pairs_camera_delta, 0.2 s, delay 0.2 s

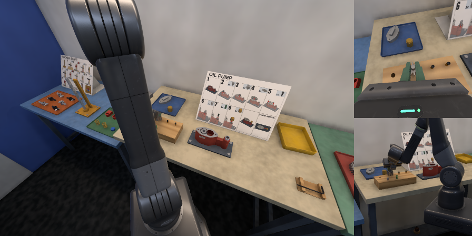R -110 -24 777, 37 4 93, 86 35 -36, 12. Camera 1477, 0 -72 -70

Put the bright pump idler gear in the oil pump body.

position x=+20 y=-37 z=-49 rotation rx=-0.1 ry=+2.1 rz=+1.4 grip=-12
